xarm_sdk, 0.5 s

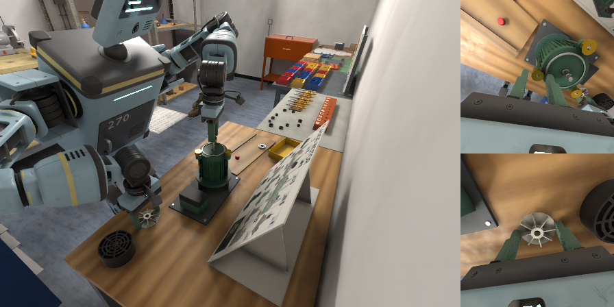R 404 -239 14, 0 1 -100, 1 -100 -1, 67. L 470 42 182, 0 -2 -100, 27 -96 1, 34. Base. Camera 821 -518 579, -37 73 -58, 88 47 4
right.set_servo_cartesian([404.0, -239.1, 13.9, -179.7, 0.1, 0.5])
right.set_gripper_position(518)
left.set_servo_cartesian([470.3, 42.0, 182.0, 179.2, 0.4, 15.5])
left.set_gripper_position(266)
base.move(0.0, 0.0, 0.0)

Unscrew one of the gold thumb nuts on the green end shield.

right.set_servo_cartesian([403.9, -239.3, 10.0, -179.6, 0.2, 0.4])
right.set_gripper_position(443)
left.set_servo_cartesian([472.6, 42.4, 176.8, 179.2, 0.5, 15.3])
